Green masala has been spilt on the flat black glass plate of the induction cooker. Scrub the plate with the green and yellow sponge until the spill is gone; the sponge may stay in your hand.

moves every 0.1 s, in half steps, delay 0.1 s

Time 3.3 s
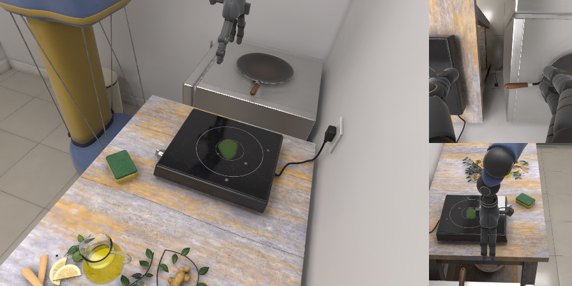C546 R522610471500600501537499593138t500419677i515579679m485579679e440482411

R436508424498512500500t500506500i500496500m500496500
R438508429498514500500t500504500
R436508428500514502500t500504502i500493501m500493501e425520450
R434510424500512502500t500499500i500497500m500497500e420520452
R436510424498512500500t500501500i500499500m500499500e420524454
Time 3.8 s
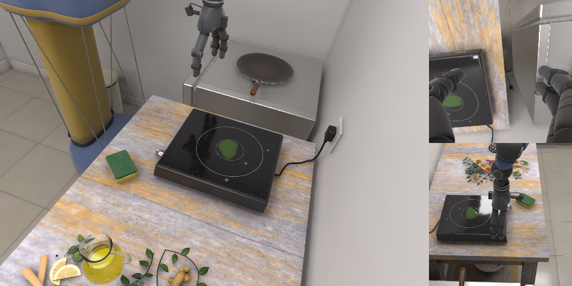C546 R505614450501600501549499587122t500427677i515572678m485572678e419490394

R436512424498514500500t500515501i500491501m500491501e420528456
R438512425498514502500t500502500i500501500m500501500e418530458
R436516424500512502500t500506500i500494500m500494500e418534462
R436516426500512500500t500493498i500505499m500505499e416538465
R436516426498514500500e416540467
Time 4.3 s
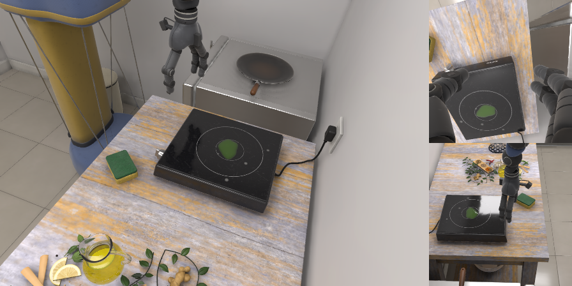C546 R487618428500600501559499581110t500433678i515566679m485566679e395497382

R436518426498514502500t500495499e419542472
R438522427498514502500e419544474
R440524427498512500500e419548478
R438526429498512500500e417552480
R440528429498514500500e423552484
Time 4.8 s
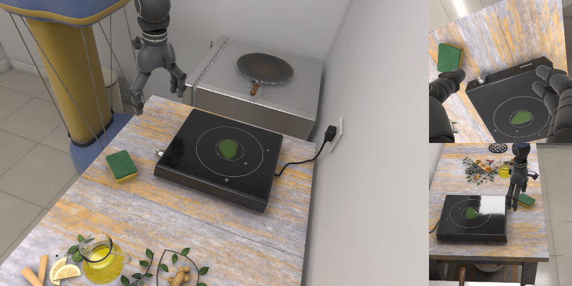C546 R472624409500600501568499573118t500429676i515569678m485569678e371508374

R440534431498514502500e425568484
R442538431498512502500e427578486
R444546433498512502500e434566492
R449550439498514500500
R458548454498514500500e452556497
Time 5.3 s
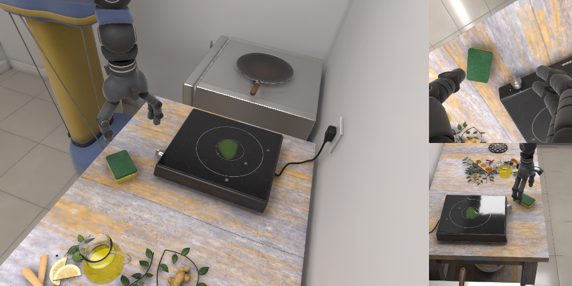C546 R454635387500600501577499564118t500429676i515569678m485569678e350525370

R468544466498512500500e466548498
R481534479498510500500e480536499
R491522489498508500500
R496508498
hold
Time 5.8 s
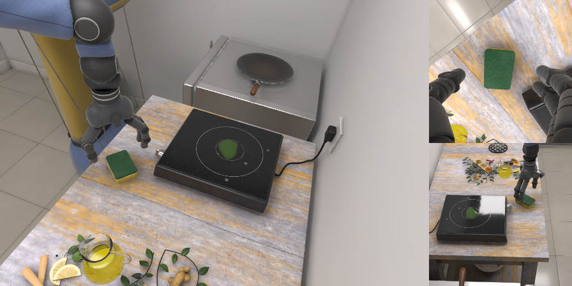C546 R446647378500600500583500555118t500429676i515569678m485569678e342536370

R498496504
hold
hold
hold
R500494504
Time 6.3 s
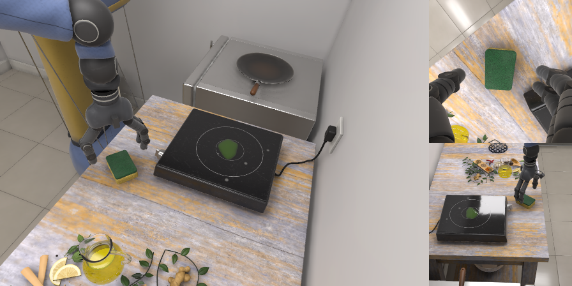C546 R446647378500600500583500555118t500429676i515569678m485569678e342536370

hold
R500494504
hold
hold
R502518496t500506500i500498500m500498500
